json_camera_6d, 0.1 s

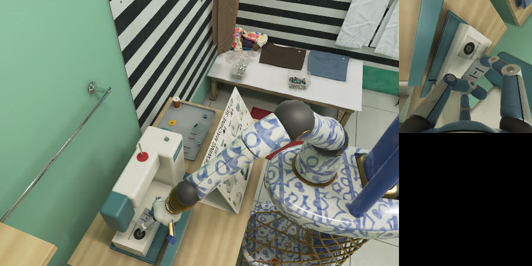R -147 288 981, -48 52 71, -82 -55 -15, 55, tips 0 28 102, 34 21 148, -34 17 147. Base. Camera 1102, -1 -64 -77
{"arm": {"position": [-0.147, 0.288, 0.981], "rotation": [-0.312, 0.654, -0.689, -0.821, -0.551, -0.151], "gripper": 0.055, "thumb": [0.000, 0.028, 0.102], "index": [0.034, 0.021, 0.148], "middle": [-0.034, 0.017, 0.147]}, "base": [0.000, 0.000, 0.000]}

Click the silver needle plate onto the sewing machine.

{"arm": {"position": [-0.171, 0.325, 1.010], "rotation": [-0.324, 0.708, -0.628, -0.841, -0.519, -0.151], "gripper": 0.040, "thumb": [0.000, 0.029, 0.102], "index": [0.022, 0.019, 0.145], "middle": [-0.023, 0.015, 0.145]}, "base": [0.000, 0.000, 0.000]}
